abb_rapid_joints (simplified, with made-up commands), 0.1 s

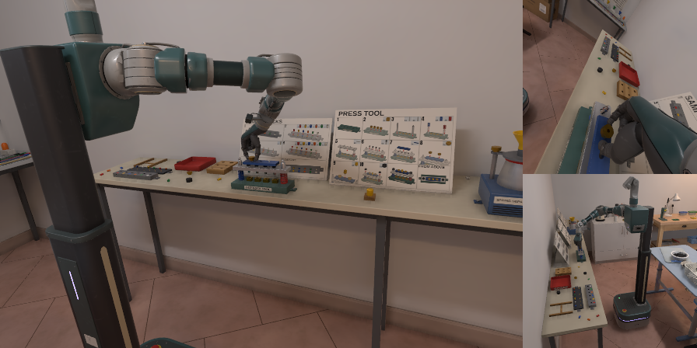R joints 80 55 -102 89 -64 45 123, 540 -179 128, 0 -1 -100, 28 96 -1, 19, tips 16 23 124, 15 70 126, 7 44 65, -10 41 59, -22 40 53. Torso joints 775. Base. Camera -548 -750 457, 85 42 -31, 42 -91 -8
MoveAbsJ [80.3,55.3,-101.8,88.6,-63.5,44.9,123.2], v10, fine, tool0;
g_MoveTo 19.3;
Set_thumb [15.5,22.9,124.0];
Set_index [15.1,70.2,125.7];
Set_middle [6.6,44.0,65.1];
Set_ring [-10.3,40.7,58.6];
Set_little [-21.9,40.4,52.7];
Set_torso [775.2];
Set_base [0.0,0.0,0.0];

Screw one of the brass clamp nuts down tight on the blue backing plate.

MoveAbsJ [78.0,48.4,-97.0,76.6,-55.9,64.9,94.7], v500, fine, tool0;
g_MoveTo 19.8;
Set_thumb [15.6,22.6,124.0];
Set_index [15.1,71.4,125.7];
Set_middle [6.6,43.7,72.0];
Set_ring [-10.5,40.6,61.9];
Set_little [-21.9,39.4,55.7];
Set_base [0.1,0.1,0.0];
